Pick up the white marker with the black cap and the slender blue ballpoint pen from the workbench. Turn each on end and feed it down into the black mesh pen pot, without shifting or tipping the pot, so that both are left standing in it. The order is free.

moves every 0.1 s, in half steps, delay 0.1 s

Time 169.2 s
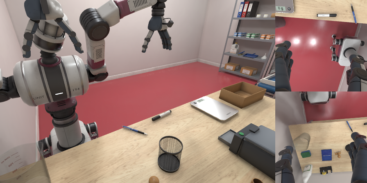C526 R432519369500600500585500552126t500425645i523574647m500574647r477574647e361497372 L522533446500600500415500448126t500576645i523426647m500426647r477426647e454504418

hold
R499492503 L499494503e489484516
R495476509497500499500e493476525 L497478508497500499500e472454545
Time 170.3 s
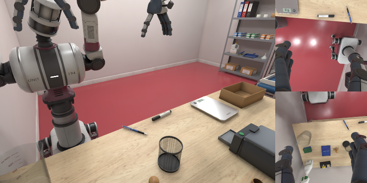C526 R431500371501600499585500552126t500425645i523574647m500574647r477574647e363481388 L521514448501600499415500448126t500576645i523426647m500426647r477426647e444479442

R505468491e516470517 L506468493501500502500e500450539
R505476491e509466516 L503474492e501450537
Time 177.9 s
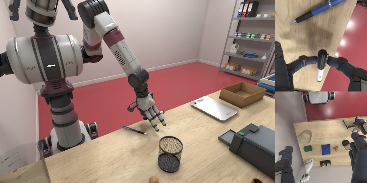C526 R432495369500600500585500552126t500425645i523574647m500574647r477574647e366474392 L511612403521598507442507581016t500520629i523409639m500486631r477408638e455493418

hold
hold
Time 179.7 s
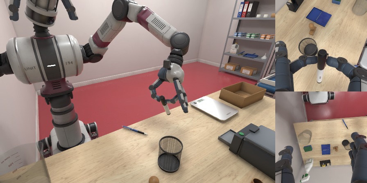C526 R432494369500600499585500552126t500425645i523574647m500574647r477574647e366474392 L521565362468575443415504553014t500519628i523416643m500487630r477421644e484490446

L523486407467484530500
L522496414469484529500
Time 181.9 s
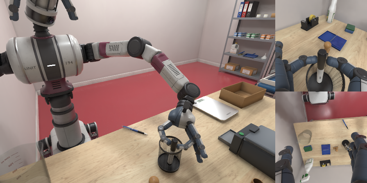C526 R432495369500600500585500552126t500425645i523574647m500574647r477574647e366473392 L527591336461540417409494540015t500520629i523412640m500486631r477416642e501531436

Lt500502500m500499500
Lt500503500m500497500
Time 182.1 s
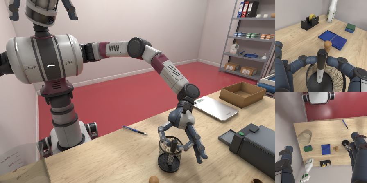C526 R432495369500600500585500552126t500425645i523574647m500574647r477574647e366473392 L527592336461540417409494540017t500520629i523412640m500485632r477416642e501532435

Lt500504499m500496499
L500500500t500508499i500496497m500490499r500495497
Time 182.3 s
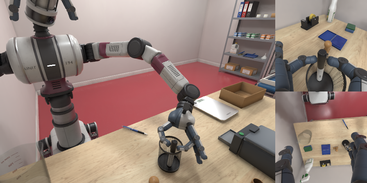C526 R432495369500600500585500552126t500425645i523574647m500574647r477574647e366473392 L527592336461540417409494540020t500522629i523412641m500484632r477416642e501532435

Lt500505500i500491494m500492500r500489493
Lt500502500i500491493m500494500r500487492
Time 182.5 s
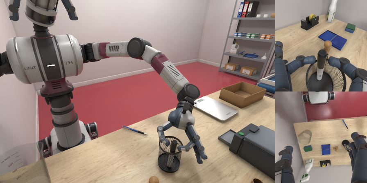C526 R432495369500600500585500552126t500425645i523574647m500574647r477574647e366473392 L527592336461540417409494540028t500525629i523411640m500479631r477414641e501532435

Li500490492r500489492
Li500492494r500491493
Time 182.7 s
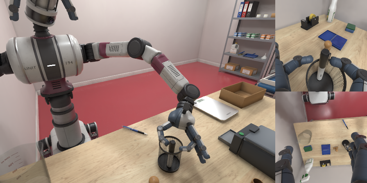C526 R432495369500600500585500552126t500425645i523574647m500574647r477574647e366473392 L527592336461540417409494540032t500527629i523405636m500476631r477404635e501532435

Li500494495m500500499
Li500497497r500497498
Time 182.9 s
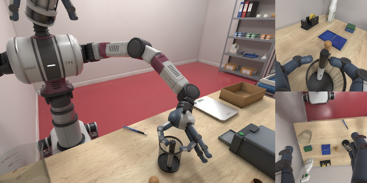C526 R432495369500600500585500552126t500425645i523574647m500574647r477574647e366473392 L527592336461540417409494540032t500526629i523399631m500476631r477402633e501532435

Li500499499r500496496
Li500496497
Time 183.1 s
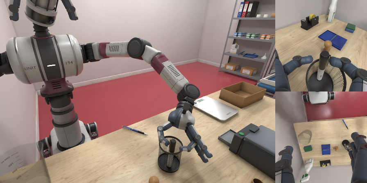C526 R432495369500600500585500552126t500425645i523574647m500574647r477574647e366473392 L527592336461540417409494540032t500526629i523400632m500476630r477400632e501532435

Li500497498
Li500498498
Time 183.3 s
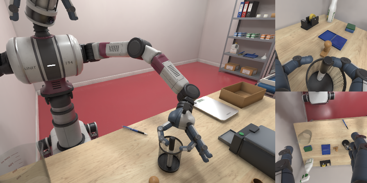C526 R432495369500600500585500552126t500425645i523574647m500574647r477574647e366473392 L527592336461540417409494540032t500526629i523399630m500476630r477399630e501532435

hold
Li500499499
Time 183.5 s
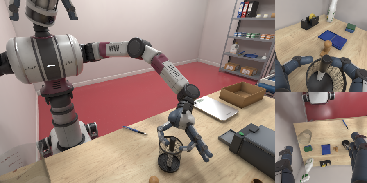C526 R432495369500600500585500552126t500425645i523574647m500574647r477574647e366473392 L527592336461540417409494540032t500526629i523399630m500476630r477398629e501532435

L501498502t500502500m500498500
L505494511i500497497
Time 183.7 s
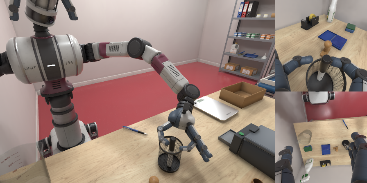C526 R432495369500600500585500552126t500425645i523574647m500574647r477574647e366473392 L527592336461540417409494540032t500526629i523400631m500476630r477398629e501532435

L508488523
L510478537
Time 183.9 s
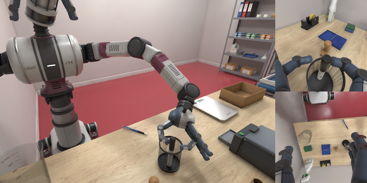C526 R432495369500600500585500552126t500425645i523574647m500574647r477574647e366473392 L527591338461540417409494540035t500527629i523399631m500474630r477398629e501531436

L507470551502504499500i500497497
L502464565508514494500
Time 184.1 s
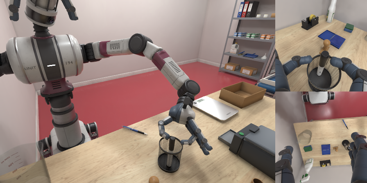C526 R432495369500600500585500552126t500425645i523574647m500574647r477574647e366473392 L528589342461540417409494540035t500528629i523400631m500474630r477398629e502528439

L494460572515526489500t500495500i500498498m500505500
L483460577521536484500
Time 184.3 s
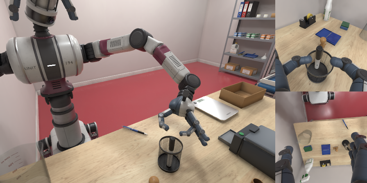C526 R432495369500600500585500552126t500425645i523574647m500574647r477574647e366473392 L528585349457544421411495545036t500528629i523400631m500474630r477398629e503523443

L471464578526544480500e479446496
L461470571527550477500t500499500m500502499r500501501e471452484
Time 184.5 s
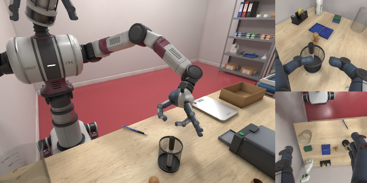C526 R432495369500600500585500552126t500425645i523574647m500574647r477574647e366473392 L526581358450552431418496556028t500524629i523400632m500478630r477398629e502517445

L456476565526552474500t500502500i500497497m500501500r500500501e467454479
L450486561522552471500t500502500m500502500e462448482
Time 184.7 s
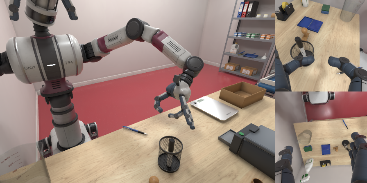C526 R432495369500600500585500552126t500425645i523574647m500574647r477574647e366473392 L522578365444562445428497570027t500523629i523401632m500479630r477398629e499511445

L443490560521552469500t500498499i500499499m500506499r500503503
L434496559518554466500t500499500i500497497m500501500r500501500
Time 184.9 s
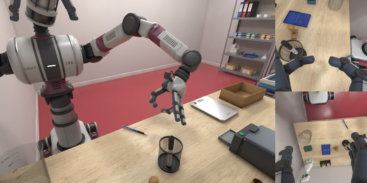C526 R433495369500600500585500552126t500425645i523574647m500574647r477574647e366474392 L516577372443572461442498581027t500525629i523401632m500480630r477398630e496506443

L429506557514556463500t500498500i500496496
L425518552512556462500i500496496m500497501r500497497
